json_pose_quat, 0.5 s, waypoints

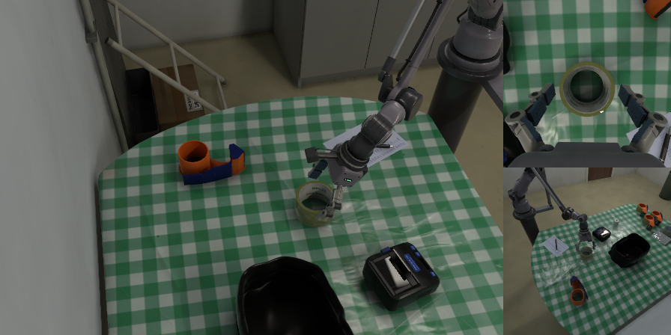R 501 290 53, 42 -6 -91, -14 -99 1, 106. Camera 799 968 1040, -14 -62 -77, -98 22 0
{"arm": {"position": [0.501, 0.290, 0.053], "rotation": [0.019, 0.974, -0.067, 0.217], "gripper": 0.106}}

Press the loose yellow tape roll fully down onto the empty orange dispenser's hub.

{"arm": {"position": [0.501, 0.290, 0.052], "rotation": [0.018, 0.974, -0.067, 0.216], "gripper": 0.066}}
